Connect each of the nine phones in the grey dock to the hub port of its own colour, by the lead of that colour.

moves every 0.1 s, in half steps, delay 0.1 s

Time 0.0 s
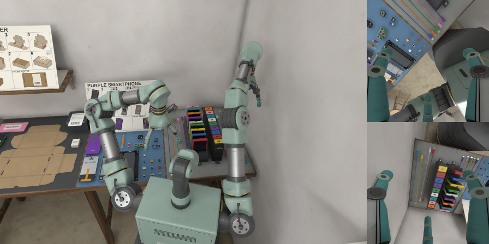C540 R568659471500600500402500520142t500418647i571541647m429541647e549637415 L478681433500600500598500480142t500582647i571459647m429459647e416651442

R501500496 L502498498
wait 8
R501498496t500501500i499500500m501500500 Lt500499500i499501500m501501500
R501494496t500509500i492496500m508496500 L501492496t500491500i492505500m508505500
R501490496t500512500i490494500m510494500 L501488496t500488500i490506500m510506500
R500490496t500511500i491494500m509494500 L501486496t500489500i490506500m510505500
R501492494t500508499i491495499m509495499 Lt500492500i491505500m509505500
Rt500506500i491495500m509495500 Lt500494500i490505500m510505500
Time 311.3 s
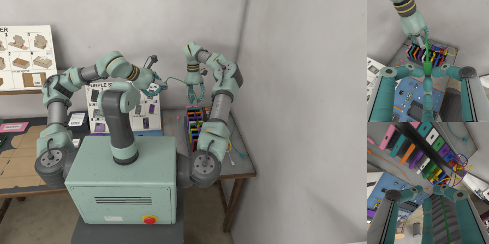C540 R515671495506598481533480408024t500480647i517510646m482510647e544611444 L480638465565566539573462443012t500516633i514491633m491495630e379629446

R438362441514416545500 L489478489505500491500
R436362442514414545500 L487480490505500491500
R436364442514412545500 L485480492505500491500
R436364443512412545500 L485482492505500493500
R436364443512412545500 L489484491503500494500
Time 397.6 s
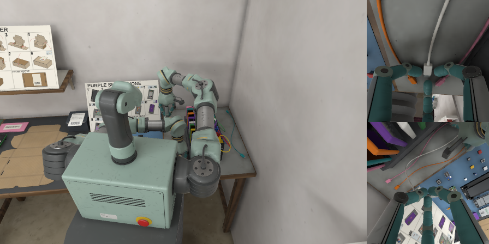C540 R481704501500600500414500449005t500491647i510504646m490506647e523631446 L499749453506597477571512570023t500521632i517490631m484491631e427681449

L500490496t500503501m496498502
L500480496t500499501i500500502m499499502
L500464496t500499500i498501500m502501500
L499450494t500496498i495503498m505503498
L500444488t500499500i500500501m499500500
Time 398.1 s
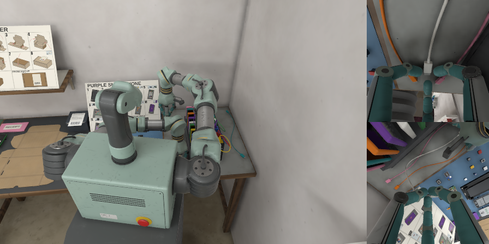C540 R481704501500600500414500449005t500491647i510504646m490506647e523631446 L499747453506597477570512570024t500520632i517490632m483490632e427680450

L500444482t500498499i498501499m501501499e497478510
L501452478t500500501i502499501m498499501e499486506
L501458478
L502470484
L500480488m500500501
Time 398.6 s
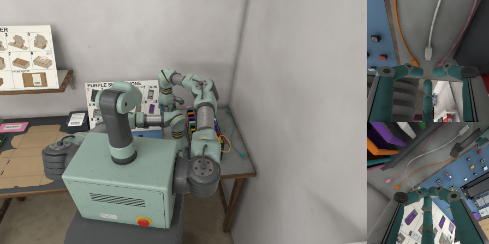C540 R481704501500600500414500449005t500491647i510504646m490506647e523631446 L499738450506597477571512570021t500519632i516491632m484491632e426676452

hold
hold
hold
hold
L499514504
L497534510500502500500
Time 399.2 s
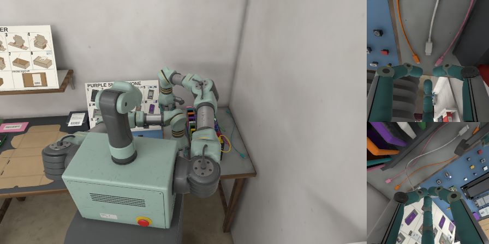C540 R481704501500600500414500449005t500491647i510504646m490506647e523631446 L499736449506597477570512570022t500519632i517490632m484491633e426675452

L494552517
L494560519500504500500
L496554515
L497544508
L498534502
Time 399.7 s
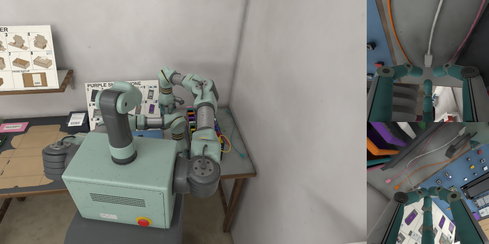C540 R481704501500600500414500449005t500491647i510504646m490506647e523631446 L499744452506597476572513569022t500519632i517490632m484491633e427679450

L498524500
L498516498
hold
hold
Lt500501501
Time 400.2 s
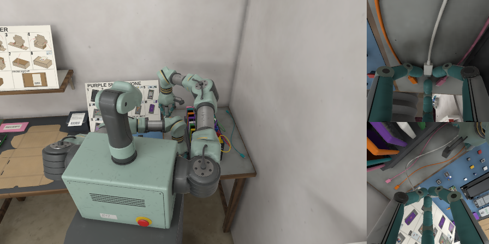C540 R481703501500600500414500449005t500491647i510504646m490506647e523631446 L498749453506597477572512568021t500518632i516490632m484491633e428682449

Li500501501
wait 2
L498498496t500501502i500501502
L498496496t500497501i498502501m504502500
Lt500496501i496502501
Lt500495500i496503500m504502500
Lt500501500i500500499m504503500
L500498496t500499498i497502497m502501498
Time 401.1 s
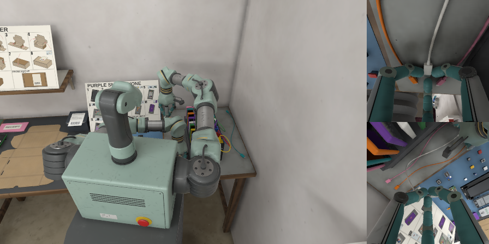C540 R481704501500600500414500449005t500491647i510504646m490506647e523631446 L498749453506597477572512569016t500516633i514491633m487493633e427681449

Lt500497497i495504496m503502497
hold
Lm502501499
hold
Li498504498
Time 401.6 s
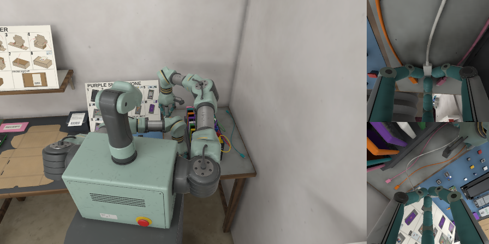C540 R481704501500600500414500449005t500491647i510504646m490506647e523631446 L498749453506597476572512569012t500516632i513491632m491495630e427681449

Lt500498499i499504499m499499501
hold
hold
Lt500499499i499502499
Lt500500499i499500500m501501500
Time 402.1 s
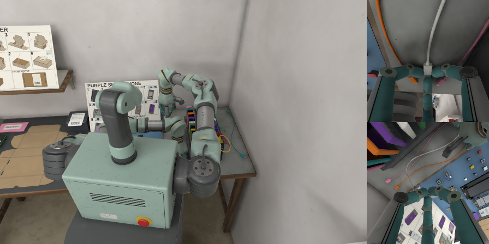C540 R481704501500600500414500449005t500491647i510504646m490506647e523631446 L498749453506597476572512569013t500516632i514491633m490494631e427681449

Lt500502500i501499500m499500500
Lt500503500i502498500m498499500
Lt500504500i504498499m496498499
Lt500504500i504498500m493496500
Li504499500m493496501
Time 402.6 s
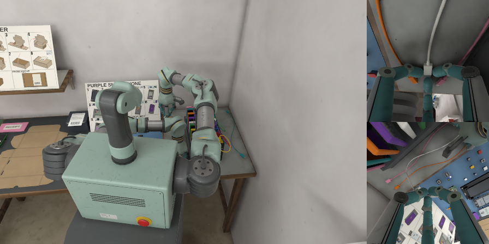C540 R481704501500600500414500449005t500491647i510504646m490506647e523631446 L498749453506597476572512569017t500519632i515490633m489494631e427681449

hold
Lm497498502
hold
Lm499499501
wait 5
Lt500500501
hold
L498494498
L498486498
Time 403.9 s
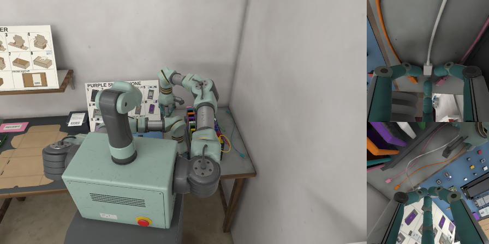C540 R481704501500600500414500449005t500491647i510504646m490506647e523631446 L498749453506597476572512569027t500522633i519489632m481489632e427681449

L498474496t500499499i499501499m501501499
L499456494t500496498i496503498m504503498
L501448490i495503498m505503498
L502444484t500500501i500500501m500500501
L503448479t500499500i498501500m502501500
